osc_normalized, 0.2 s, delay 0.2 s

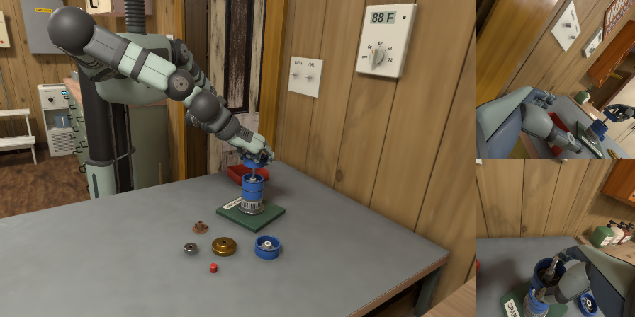R 558 -244 169, -1 51 -86, 100 5 2, 52, tips 13 7 105, 20 71 106, 5 71 105, -8 36 48. L 369 60 132, 40 -92 -3, -92 -40 -1, 80, tips 12 7 104, 18 -86 105, 3 -85 105, -10 -86 102. Base. Camera 752 -984 470, -29 88 -37, 95 32 4

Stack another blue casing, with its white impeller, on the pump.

[0.001, 0.004, -0.072, 0.000, 0.000, 0.000, 0.08, 0.000, 0.000, 0.000, 0.000, 0.000, 0.000, 0.000, 0.000, 0.000, 0.000, 0.000, 0.000, 0.000, 0.000, 0.000, 0.000, 0.000, 0.000, -0.97, 0.000, 0.000, 0.000, 0.000, 0.000, 0.000, 0.000, 0.000, 0.000, 0.000, 0.000, 0.000, 0.000, 0.000, 0.000]
